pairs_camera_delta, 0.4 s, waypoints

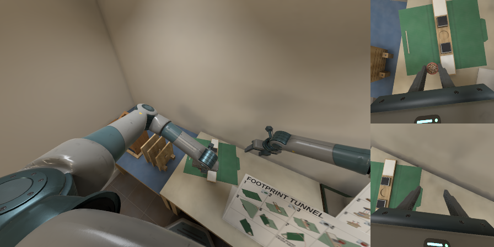R 435 182 790, 2 41 91, 97 22 -12, 76. L 110 273 755, 6 47 88, 97 17 -15, 37. Base. Camera 812, 0 -70 -72

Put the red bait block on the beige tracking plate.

R: position x=+0 y=+0 z=+0 | L: position x=+74 y=-61 z=+61 rotation rx=+0.3 ry=+7.0 rz=+6.6 grip=-9 | base forward=+0 left=+0 turn_left=+0.0
